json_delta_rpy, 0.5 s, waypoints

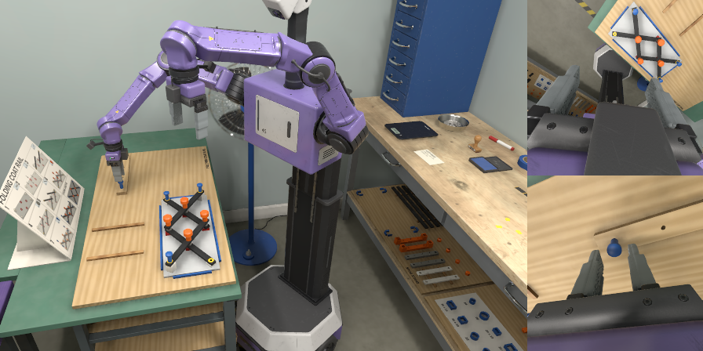R 486 -504 90, 0 0 -100, -62 -79 -1, 36. L 521 75 529, 0 0 -100, 0 -100 0, 94. Base. Camera 1050 885 1001, -59 -60 -54, -72 69 2

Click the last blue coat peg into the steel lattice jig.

{"right": {"position": {"x": 0.1, "y": 1.3, "z": -29.5}}, "left": {"position": {"x": 0.0, "y": 0.2, "z": -0.1}}, "base": {"forward": -0.1, "left": 0.0, "turn_left": 0.0}}
